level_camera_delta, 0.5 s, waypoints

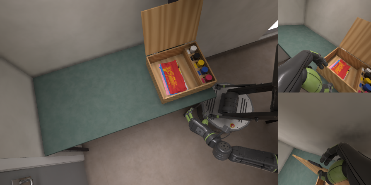R 214 716 804, -64 45 -63, -52 35 78, 19, tips 15 30 125, 24 64 126, 7 64 125, -10 40 66, -21 40 59. L 276 906 197, 23 58 78, 96 -1 -27, 46, tips 15 -17 125, 24 -77 125, 6 -77 125, -10 -40 66, -21 -39 59. Base. Camera 1194, -3 95 32, 100 3 0

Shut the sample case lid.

R479512494500500500487t501506498i499497499m500497499r500500498l499500499 L500500500500500500499t500500500i500500500m500501500r500500500l499499499 B500500500
